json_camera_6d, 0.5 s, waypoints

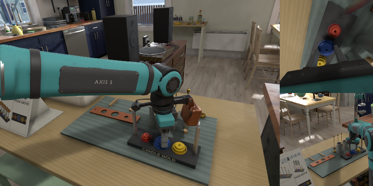R 77 158 607, 5 88 48, -14 -47 87, 49. Camera 489, -5 -88 -48
{"arm": {"position": [0.077, 0.158, 0.607], "rotation": [-0.988, 0.111, -0.104, -0.144, -0.467, 0.873], "gripper": 0.049}}

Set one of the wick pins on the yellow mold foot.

{"arm": {"position": [0.102, 0.063, 0.599], "rotation": [-0.988, 0.121, -0.099, -0.145, -0.466, 0.873], "gripper": 0.049}}
